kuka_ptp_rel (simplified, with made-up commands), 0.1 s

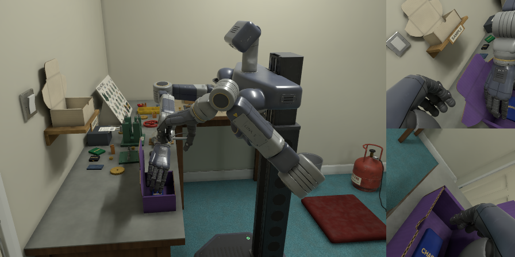R joints 1 91 -98 91 73 -45 1, 404 178 869, 28 0 -96, -2 100 0, 96, tips 15 -9 124, 22 101 126, 4 103 125, -12 103 122, -27 99 105. L joints 101 83 -43 111 120 -88 -16, 336 332 1098, 19 -14 -97, -80 56 -24, 50, tips 15 -14 124, 21 -79 125, 4 -79 125, -12 -80 122, -28 -81 109. Torso joints 489. Base. Camera 358 1173 1466, -8 -93 -36, -100 9 0

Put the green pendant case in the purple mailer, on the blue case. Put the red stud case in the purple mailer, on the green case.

R: PTP_REL {A1 2.43, A2 4.03, A3 2.24, A4 2.97, A5 4.14, A6 -1.75, A7 -0.26}
L: PTP_REL {A1 -0.56, A2 1.82, A3 1.14, A4 -1.28, A5 1.13, A6 -0.40, A7 0.72}
L: GRIP(49.7)
SET_torso({t1 -10.9})
